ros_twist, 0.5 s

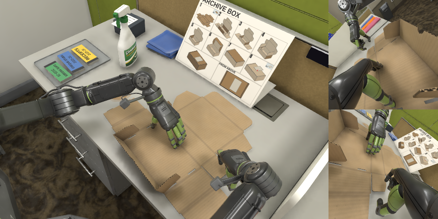R 646 -191 32, 1 6 -100, 39 92 6, 35, tips 15 12 111, 15 81 112, 6 44 74, -10 40 66, -21 39 60. L 578 43 15, 1 -2 -100, -18 98 -2, 96, tips 15 12 123, 21 -105 125, 5 -105 124, -12 -107 121, -28 -104 102. Base. Camera 273 -398 781, 37 54 -76, 83 -56 1

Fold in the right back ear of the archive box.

right_twist: {linear: {x: 0.034, y: 0.040, z: -0.055}, angular: {x: 0.00, y: 0.00, z: -0.04}}
right_gripper: {position: 0.035}
right_thumb: {thumb_x: 0.000, thumb_y: 0.000, thumb_z: 0.000}
right_index: {index_x: 0.000, index_y: 0.000, index_z: 0.000}
right_middle: {middle_x: 0.000, middle_y: 0.000, middle_z: 0.000}
right_ring: {ring_x: 0.000, ring_y: 0.000, ring_z: 0.000}
right_little: {little_x: 0.000, little_y: 0.000, little_z: 0.000}
left_twist: {linear: {x: 0.000, y: 0.001, z: 0.000}, angular: {x: 0.00, y: 0.00, z: 0.00}}
left_gripper: {position: 0.096}
left_thumb: {thumb_x: 0.000, thumb_y: 0.000, thumb_z: 0.000}
left_index: {index_x: 0.000, index_y: 0.000, index_z: 0.000}
left_middle: {middle_x: 0.000, middle_y: 0.000, middle_z: 0.000}
left_ring: {ring_x: 0.000, ring_y: 0.000, ring_z: 0.000}
left_little: {little_x: 0.000, little_y: 0.000, little_z: 0.000}
cmd_vel: {linear: {x: 0.000, y: 0.000}, angular: {z: 0.000}}
